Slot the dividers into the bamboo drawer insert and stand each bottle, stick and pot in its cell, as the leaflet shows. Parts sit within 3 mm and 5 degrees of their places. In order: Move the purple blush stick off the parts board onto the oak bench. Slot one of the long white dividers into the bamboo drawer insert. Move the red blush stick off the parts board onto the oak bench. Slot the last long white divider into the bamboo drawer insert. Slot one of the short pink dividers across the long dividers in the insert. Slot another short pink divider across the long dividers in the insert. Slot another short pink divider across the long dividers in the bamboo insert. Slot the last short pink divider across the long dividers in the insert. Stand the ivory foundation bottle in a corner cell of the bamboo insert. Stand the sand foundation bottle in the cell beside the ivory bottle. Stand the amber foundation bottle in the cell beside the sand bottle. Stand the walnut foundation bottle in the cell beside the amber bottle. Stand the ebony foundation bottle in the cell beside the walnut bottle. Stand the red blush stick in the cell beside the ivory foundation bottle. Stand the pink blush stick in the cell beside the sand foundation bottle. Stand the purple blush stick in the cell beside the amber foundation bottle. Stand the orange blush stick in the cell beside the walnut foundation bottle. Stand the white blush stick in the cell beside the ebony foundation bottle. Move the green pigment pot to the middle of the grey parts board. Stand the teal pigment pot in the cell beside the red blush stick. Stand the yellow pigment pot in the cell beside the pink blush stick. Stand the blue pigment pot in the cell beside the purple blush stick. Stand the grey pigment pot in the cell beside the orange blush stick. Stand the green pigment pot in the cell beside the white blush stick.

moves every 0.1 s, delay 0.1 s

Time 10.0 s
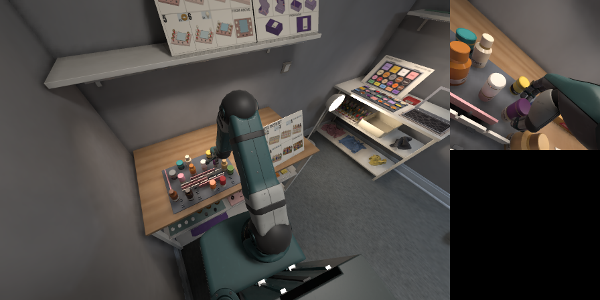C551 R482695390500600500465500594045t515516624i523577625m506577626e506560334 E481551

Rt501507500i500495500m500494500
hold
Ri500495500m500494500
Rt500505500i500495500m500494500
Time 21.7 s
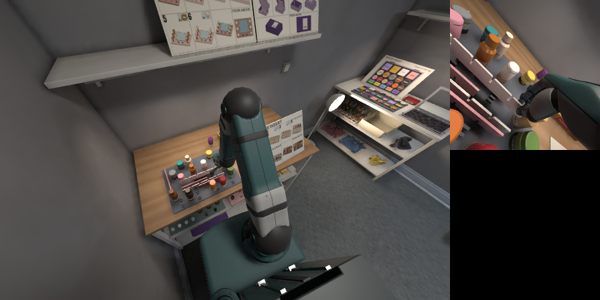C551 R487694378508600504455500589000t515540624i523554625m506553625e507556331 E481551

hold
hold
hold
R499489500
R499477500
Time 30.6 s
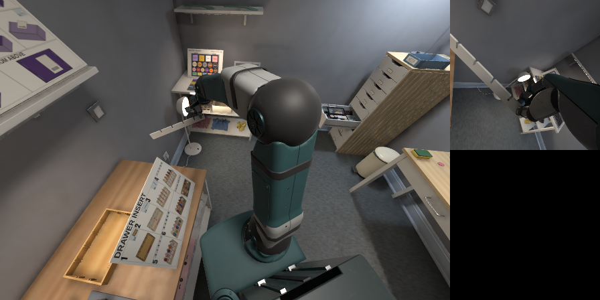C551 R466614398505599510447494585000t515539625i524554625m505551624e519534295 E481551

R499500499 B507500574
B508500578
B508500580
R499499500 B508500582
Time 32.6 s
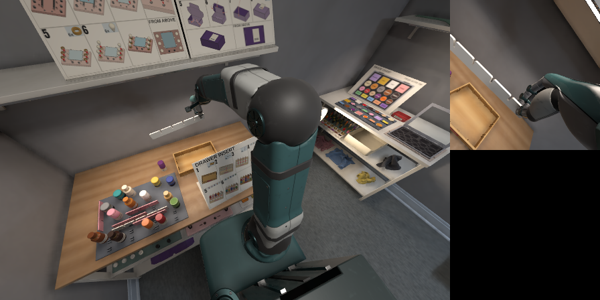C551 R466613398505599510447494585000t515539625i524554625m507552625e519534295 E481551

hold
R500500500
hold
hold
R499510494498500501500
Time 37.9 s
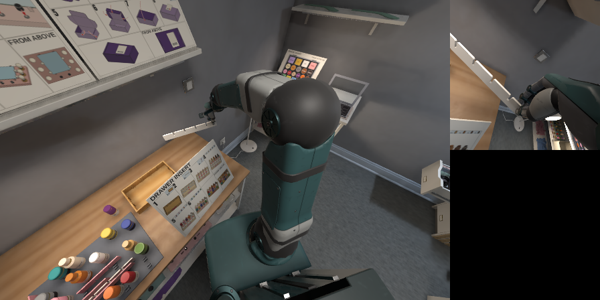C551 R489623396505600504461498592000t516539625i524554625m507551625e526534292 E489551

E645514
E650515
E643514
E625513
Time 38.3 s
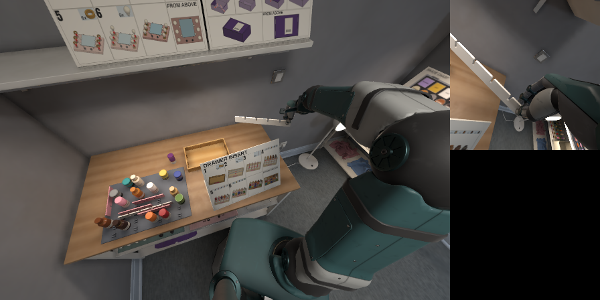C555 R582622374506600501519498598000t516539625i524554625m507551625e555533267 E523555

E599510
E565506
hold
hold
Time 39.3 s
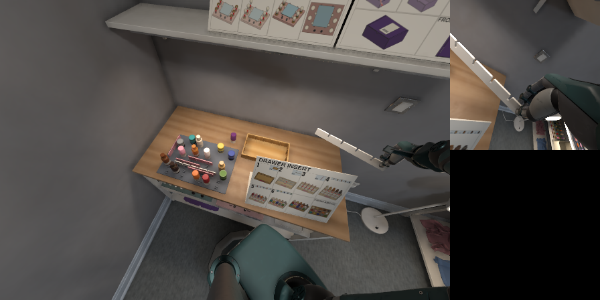C558 R641621314506600498566498575000t516539625i524554625m507551625e565532234 E553558

R488512516500496500500
R481520525500494500500
R475526532500492501500
R472528535500491501500
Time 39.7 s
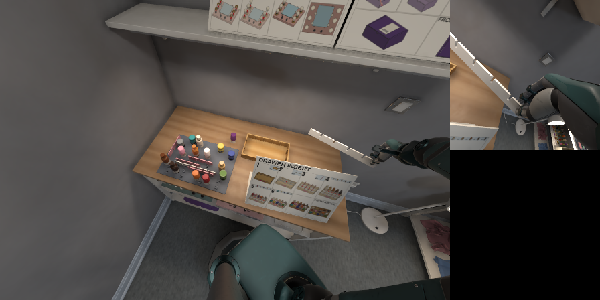C558 R637626320506600498561498579000t516539625i524554625m507551625e567533238 E553558

R471529536500491501500
R471529536500491501500
R471529536500491500500
R471528536500492500500
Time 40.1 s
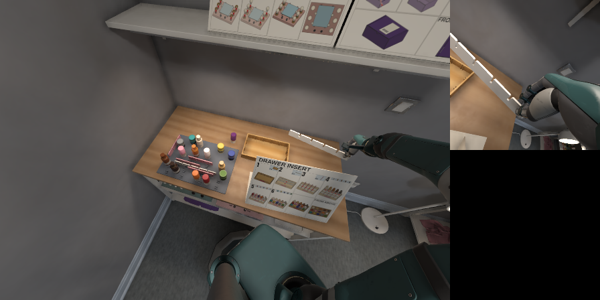C558 R625639335505600498550499587000t516539625i524554625m507551625e569538248 E553558

R471528536500492501500
R471529536500492501500
R471529536500492500500
R471528536501493500500
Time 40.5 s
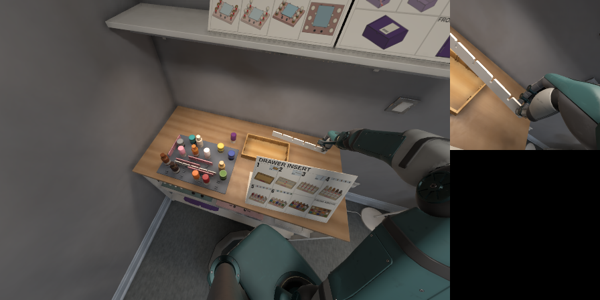C558 R613652350505600497539501592000t516539625i524554625m507551625e571545261 E553558

R471528535501493501500
R471529535500493501500
R471529535500493501500
R472529534500494500500
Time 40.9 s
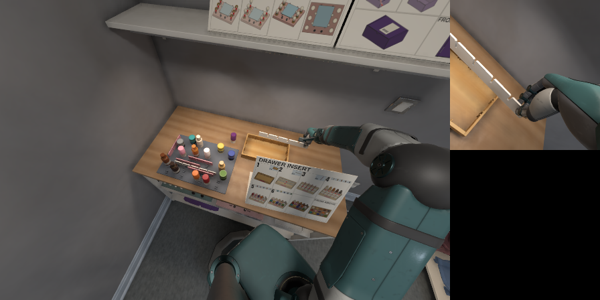C558 R601664365505600497529501596000t516539625i524554625m507551625e570555274 E553558

R475528530500494500500
R484523519
R493518507
R497511501
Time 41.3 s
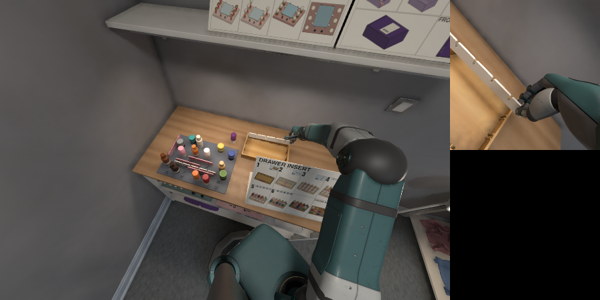C558 R592676377505600497521502598000t516539625i524554625m507551625e568566284 E553558

R499505501501500500500
R499502500
hold
hold
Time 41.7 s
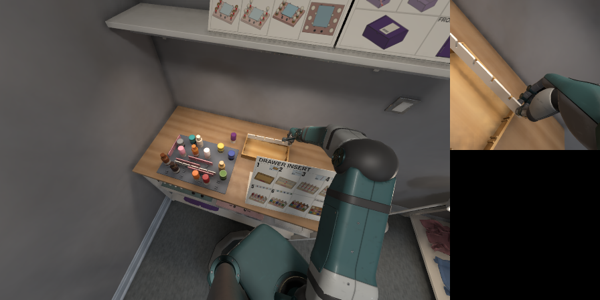C558 R591680378505600497521501598000t516539625i524554625m507551625e568569286 E553558

hold
R508495498500502501500
R519490495500505501500
R530484491501508502500
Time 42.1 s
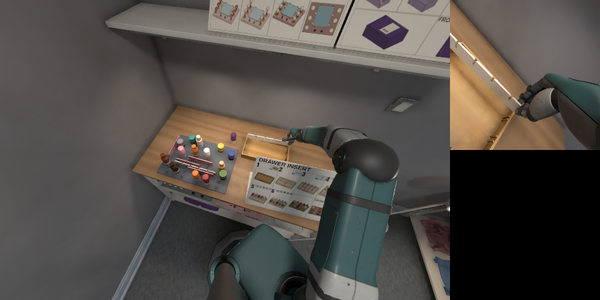C558 R592679377505600497521501598000t516539625i524554625m507551625e568568285 E553558

R537481489501509502500
R540479488501510502500
R539480488500510502500
R530484491500508502500
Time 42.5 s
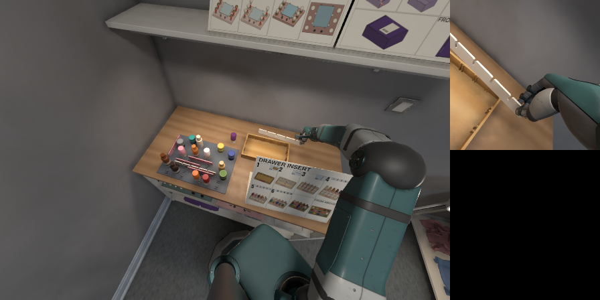C558 R607671373502600498535501594000t516539625i524554625m507551624e574564281 E553558

R520490494500505501500
R511495497
hold
hold
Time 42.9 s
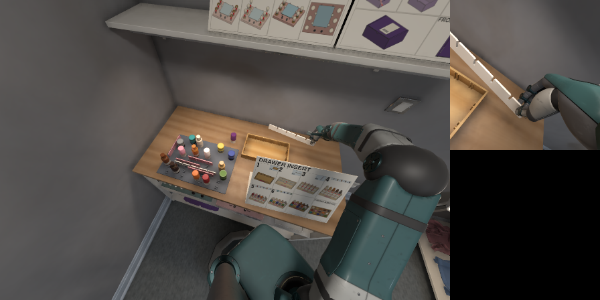C558 R617666370500600498542502591000t516539625i524554625m507551624e577563278 E553558

hold
hold
B498500494
B493500483
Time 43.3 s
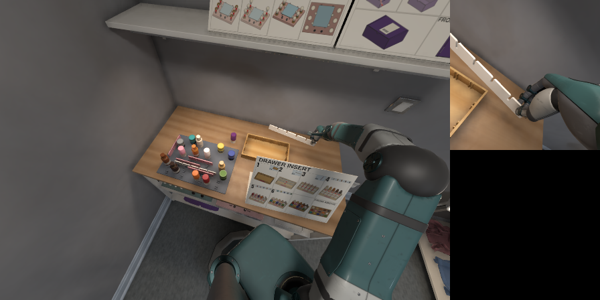C558 R617666370500600498542502591000t516539625i524554625m507551624e577563278 E553558

B488500468
R500499498 B484501453
B481501441
Rt501518493i498494498m498491496 B477502432
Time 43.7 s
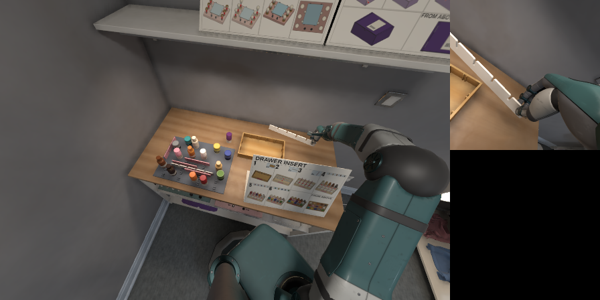C558 R617666370500600498542502591000t516539625i524554625m507551624e577563278 E553558

R499499500 B474502424
B472503418
R500499499 B471503414
R501500500 B471503414
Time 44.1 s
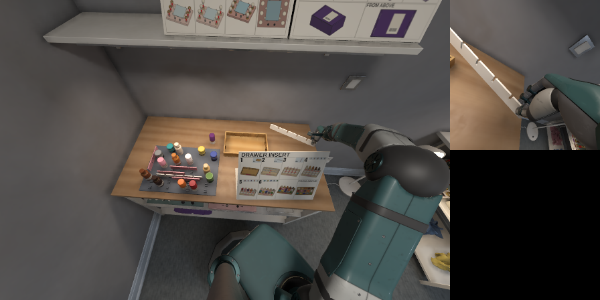C558 R617666370500600498542502591000t516539624i524555625m507552625e577563278 E553558

B471503416
B472503421
B474503427
R499500500 B477503436
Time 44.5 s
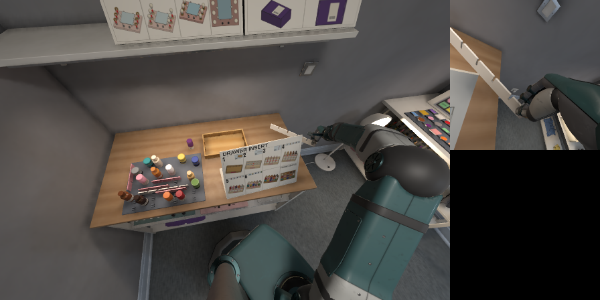C558 R618666370500600498542502591000t516539624i524555625m507551625e577563278 E553558

B481503447
R499500501 B485502459
Rt500517494i499492497m499492496 B489502473
R499500501 B493502486
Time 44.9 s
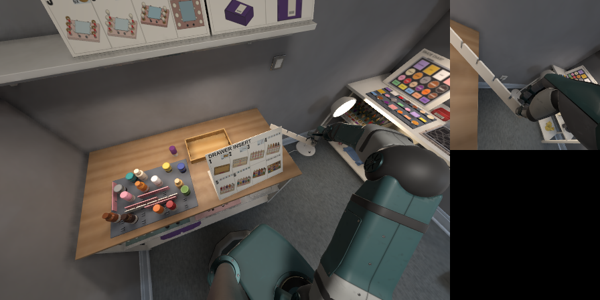C558 R617666370500600498542502591000t516539624i524555625m507551625e577563278 E553558

R498500501 B501502496
B513502501
B528502501
B542502497
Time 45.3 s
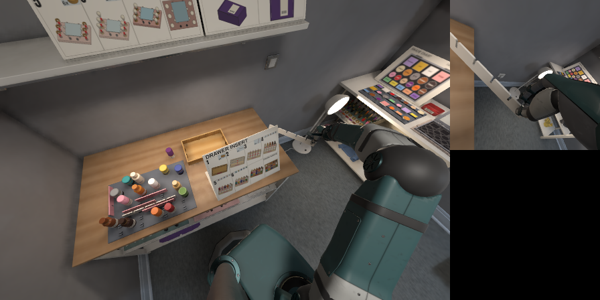C557 R617666371500600498542501591000t516539625i525554625m507552625e578563279 E553558

B552501495
B557501494
B556501495
B549501496
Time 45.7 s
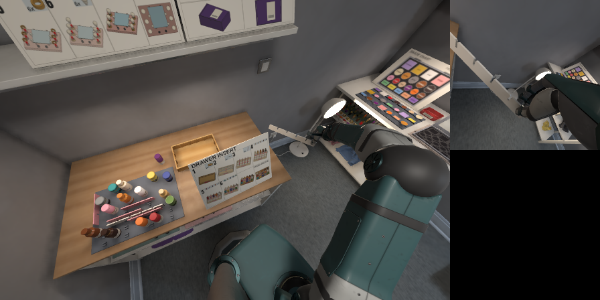C558 R617666370500600498542502591000t516539625i525554625m507552625e580563280 E553558

B539501495
B526500494
B511500494
B502500502
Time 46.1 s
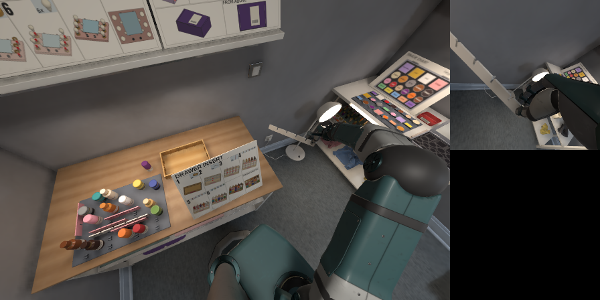C558 R616667370500600498542502591000t516539625i525554625m507552625e577563278 E553558

B500500515
R499499500 B503500528
R500501501 B504501537
B505501544
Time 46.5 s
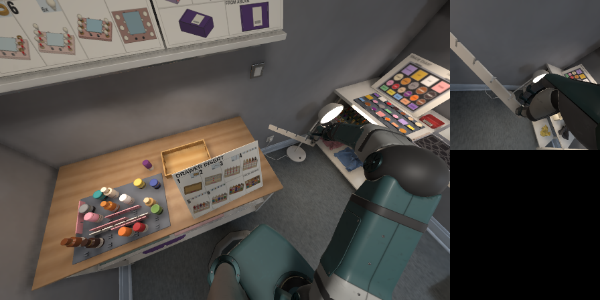C558 R617666370500600498542502591000t516539625i525554625m507552625e577563278 E553558

R498499500 B506501552
B507501559
B508501564
B508501570
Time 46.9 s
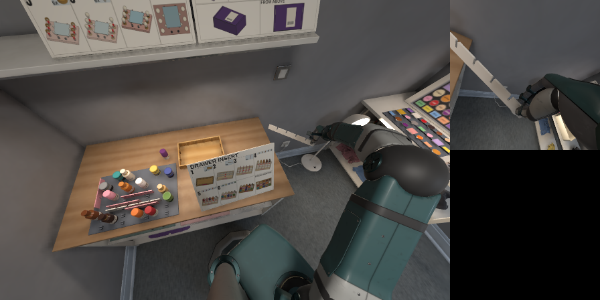C558 R616666370500600498542502591000t516539625i525554625m507552625e577563278 E553558

R499499500 B508501574
B508501577
B509501579
R499500500 B509501580
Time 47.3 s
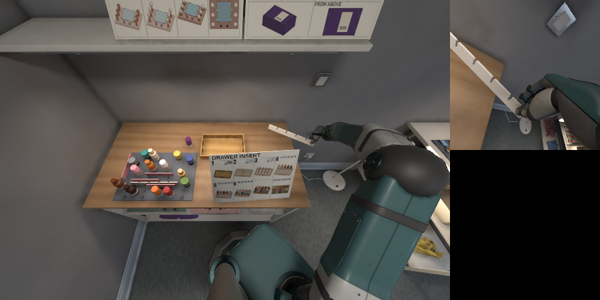C558 R616666370500600498542502591000t516539625i525554625m507552625e575563280 E553558

B509501578
B508501576
B507501573
R500500500501500500500 B507501568
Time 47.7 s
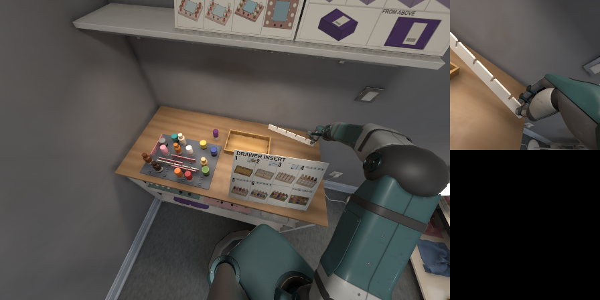C558 R616666370500600498542502591000t516539625i525554625m507552625e577563278 E553558

B507501562
B506501555
B505501547
B504501539
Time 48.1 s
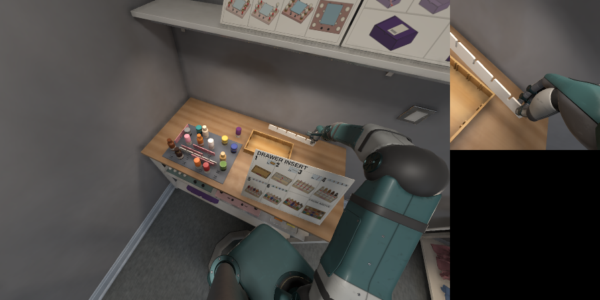C558 R616667370500600499542501591000t516539625i525554625m507552625e577563278 E553558

R500499500 B503501530
B501501520
B500501510
R500500499
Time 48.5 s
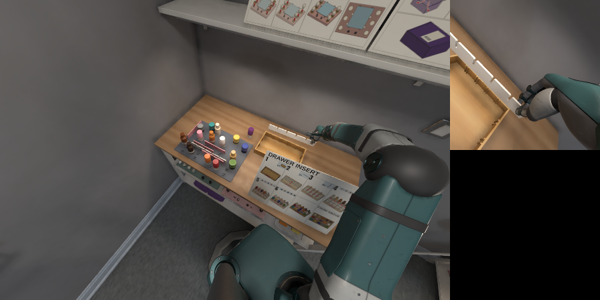C558 R617666370500600499542501591000t516539625i525554625m507552625e577562278 E553558

hold
R500500500
hold
hold
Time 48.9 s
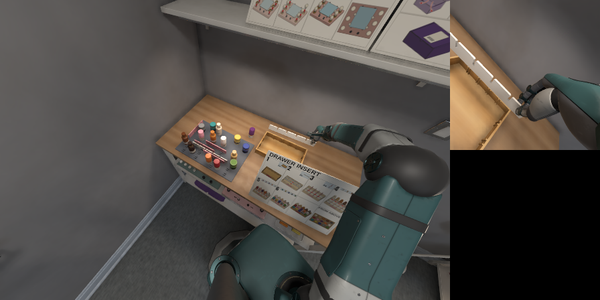C558 R617667370500600499542501591000t516539625i525554625m507552625e577562278 E553558

hold
R499511500 B500500500
R499524500501500500500
R498536501
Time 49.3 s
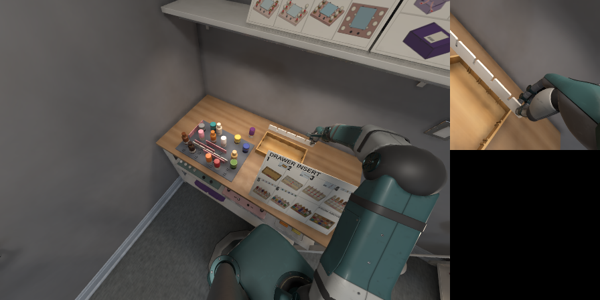C558 R617670370500600499542501591000t516539625i525554625m507552625e577563279 E553558

R497542501502500500500
R497536501
R498523500
R499511500501500500500
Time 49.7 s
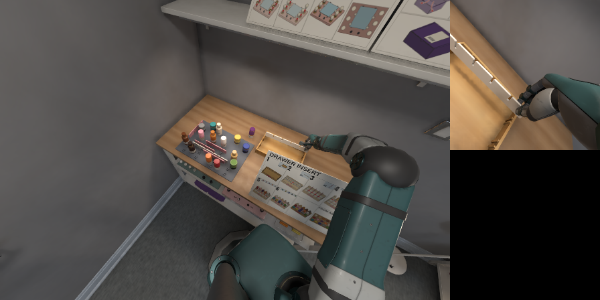C558 R616685371501600501542499591000t516539625i525554625m507552625e579572284 E553558

R500505500
hold
hold
hold
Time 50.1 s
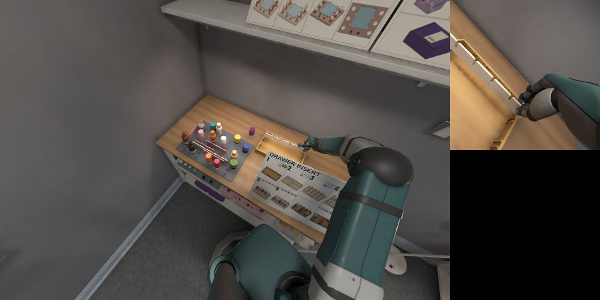C558 R616688371501600501542499591000t516539625i525554625m507552625e580574285 E553558

hold
R499500500
hold
hold
R499500500
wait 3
R500503500
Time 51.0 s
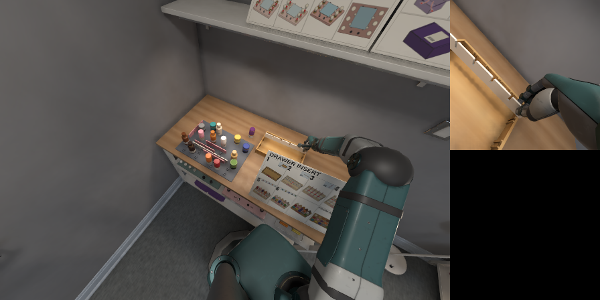C558 R616688371501600501542499591000t516539625i525554625m507552625e580574285 E553558

R500506500
R500507500
R500506500
R500505500
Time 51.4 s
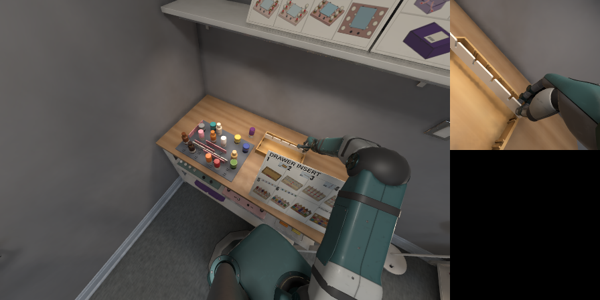C558 R616690371501600501542499591000t516539625i525554625m507552625e580575286 E553558

R500504500
R499503501
R497502502
R498504502
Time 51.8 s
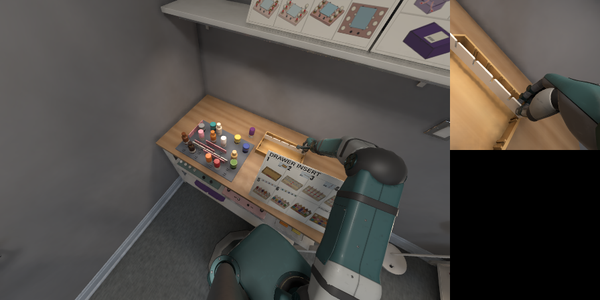C558 R616692371501600501542499591000t516539625i525554625m507552625e580577286 E553558

R499507501
R499506499
R498504498
R499504499
